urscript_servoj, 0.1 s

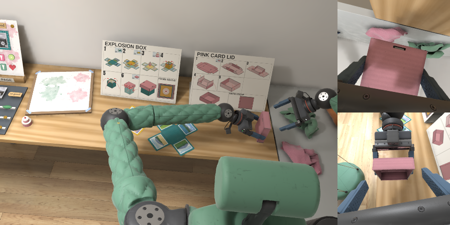R joints 107 68 -116 109 133 -51 102, 716 -306 233, 4 71 -71, 99 9 14, 110. L joints 74 23 -92 97 117 -24 -47, 719 -248 141, -5 -92 -40, 100 -5 -1, 100. Torso joints 691. Base. Camera -249 225 1314, 66 -2 -75, 4 -100 6
servoj([1.8628, 1.1889, -2.0302, 1.9101, 2.3267, -0.8974, 1.7859]) # right
rq_move(0) # right
servoj([1.2864, 0.3963, -1.6065, 1.6953, 2.0363, -0.4135, -0.8266]) # left
rq_move(22) # left
set_torso([0.691])
set_base([0.000, 0.000, 0.0000])

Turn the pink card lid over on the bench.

servoj([1.8150, 1.2136, -1.9660, 1.8943, 2.3176, -0.9386, 1.3580]) # right
servoj([1.4080, 0.3806, -1.7074, 1.7018, 1.8424, -0.5138, -0.5344]) # left
rq_move(31) # left
